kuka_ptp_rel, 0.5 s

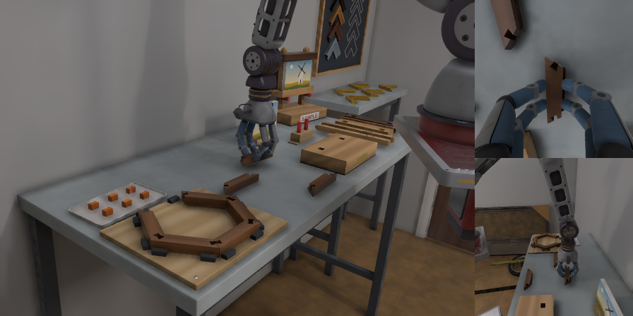R joints 33 51 114 0 15 2, 601 -267 862, 0 0 -100, 82 -58 0, 21, tips 18 -17 146, 18 19 146, -18 18 146, -18 -18 146. Torso joints 553. Base. Camera 527 835 1252, 11 -93 -35, -99 -13 5

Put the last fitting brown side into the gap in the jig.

PTP_REL {A1 -6.56, A2 -5.42, A3 1.93, A4 -1.04, A5 3.60, A6 -22.98}
GRIP(5.7)
